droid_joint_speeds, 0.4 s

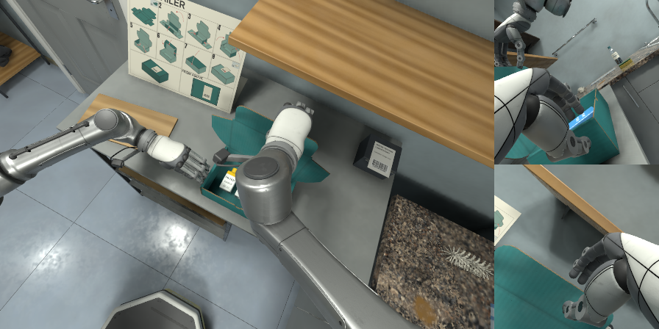R joints 113 45 -121 98 30 -50 118, 818 -75 296, 49 0 -87, 87 0 49, 35, tips 14 25 134, 25 77 135, 7 76 135, -12 77 131. L joints 48 44 -38 81 130 -56 -71, 680 90 88, 4 -64 -77, -6 76 -64, 34, tips 14 -25 134, 25 -76 135, 6 -76 135, -11 -77 131. Torso joints 772. Base. Camera 502 -82 738, 40 8 -91, 45 -89 12

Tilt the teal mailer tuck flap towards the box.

[0.00, 0.01, 0.00, 0.00, -0.01, 0.01, 0.00, 0.67, 0.000, 0.000, 0.000, 0.000, 0.000, 0.000, 0.000, 0.000, 0.000, 0.000, 0.000, 0.000, 0.01, -0.01, 0.00, 0.00, -0.01, 0.00, 0.01, 0.67, 0.000, 0.000, 0.000, 0.000, 0.000, 0.000, 0.000, 0.000, 0.000, 0.000, 0.000, 0.000, 0.000, 0.000, 0.000, 0.000]
